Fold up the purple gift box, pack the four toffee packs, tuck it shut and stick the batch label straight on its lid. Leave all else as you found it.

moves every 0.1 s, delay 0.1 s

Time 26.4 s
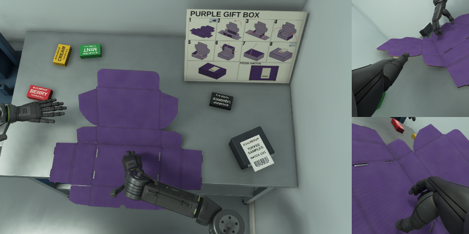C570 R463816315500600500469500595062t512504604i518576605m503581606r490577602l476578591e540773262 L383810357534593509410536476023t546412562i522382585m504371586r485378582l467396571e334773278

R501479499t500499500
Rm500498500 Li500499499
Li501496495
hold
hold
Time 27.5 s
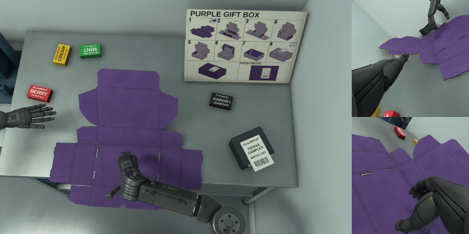C570 R458811308500600500462500593060t512503604i518576605m503576605r490577602l476578591e539766260 L374810346533594511411535469024t546412562i522382584m504371586r485378582l467396571e330773256

B458468557
L501501501 B463472551
B472479539
B485489521
hold
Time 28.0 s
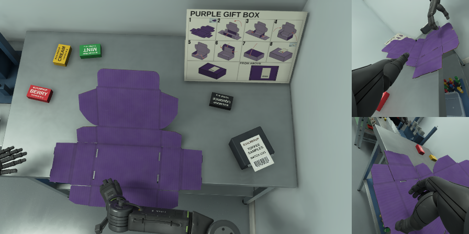C570 R448810287500600500447500584060t512503604i518576605m503576605r490577602l476578591e535767256 L358809308530594517418535454024t546412562i522382584m504371586r485378582l467396571e331773219

hold
hold
hold
hold
hold
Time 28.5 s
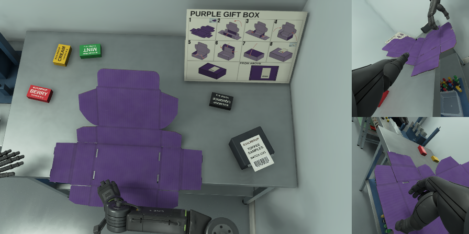C570 R447811288500600500446500584060t512503604i518576605m503576605r490577602l476578591e535766256 L358810309530594517418535454024t546412562i522382584m504371586r485378582l467396571e331773219

hold
hold
hold
hold
Rt501500500
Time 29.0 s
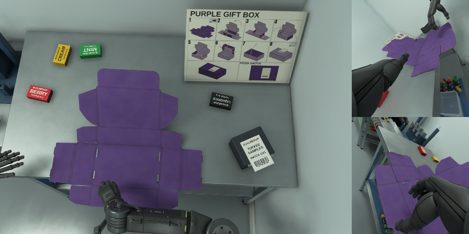C570 R447811287500600500446500584060t512503604i518576605m503576605r490577602l476578591e535767256 L358810309530594517418535454024t546412562i522382584m504371586r485378582l467396571e331773219

Rt516505501i501509499m500504500r500501500
Rt538528495i502523493m500516500r499509499l499503499
Rt546550481i503534485m500538492r498525494l497508497
Rt530565466i504533480m500543484r497533489l493517490
Rt499561462i503519487m500534482r497530486l492520485
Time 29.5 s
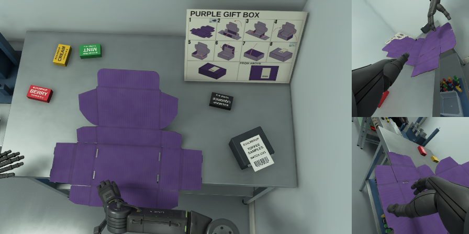C570 R447811287500600500446500584055t557536596i520604596m503603603r488593600l475582589e535767256 L358810309530594517418535454024t546412562i522382584m504371586r485378582l467396571e331773219

Rt485540474i501508493r498521485l493519483
Rt486518489i501504496m500506494l496512487
Rt494503500i501499501m500492507r499502497l498507492
Rt495494509i502491508m500454519r501474516l500494504
Rt490488513i502480515m501416500r504429510l505459516
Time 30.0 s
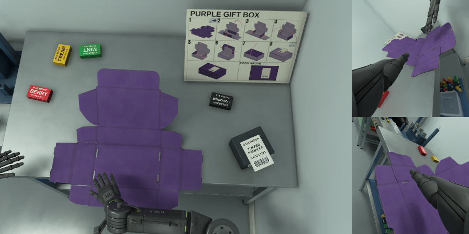C570 R447811287500600500446500584022t549585565i523617585m503622592r485618585l467603572e535767256 L358810309530594517418535454024t546412562i522382584m504371586r485378582l467396571e331773219

Rt483484512i502482513m501420463r506416475l513432497
Rt482487508i501488507m501453451r505442451l513439468
Rt488491503i500492504r502479458l514470461
Rt495498499i499494503
Rt499498500m500500494r500500496
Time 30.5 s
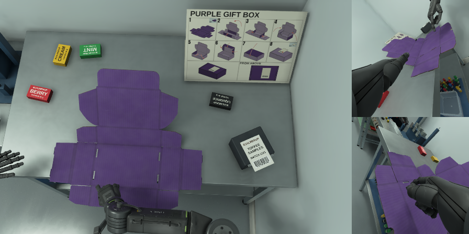C570 R447811287500600500446500584000t528567579i525595601m505533558r492531554l482531552e535767255 L358810309530594517418535454024t546412562i522382584m504371586r485378582l467396571e331773219

Rt500498501r500500498l500500497 Lt501500500i500498497l500499499
Rt500498501i500499500r500500498 Lt511508504i499502502m500502502r500501501
Rr500500498 Lt519530519i497512511m500512510r501506506l500501501
Rl500500498 Lt510555534i497518515m500522516r502513512l503505507
Rr500501499 Lt479574538i497524515m500532516r503523516l506510510
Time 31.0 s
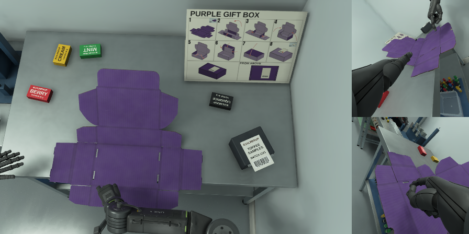C570 R447811287500600500446500584000t527566579i524592602m505534554r492531550l482531547e535767256 L358810309530594517418535454032t561428572i520389592m504378592r486382585l467396571e331773219

Lt454571525r503519512l508511511
Rl500501500 Lt455548509m499515504r502518508l507512510
Rl500501500 Lt475525499i499504502m500508501r501511504l504507506
hold
R504501497502500501500 L506498500t494497500i500504501m500506500r500506501l501504502
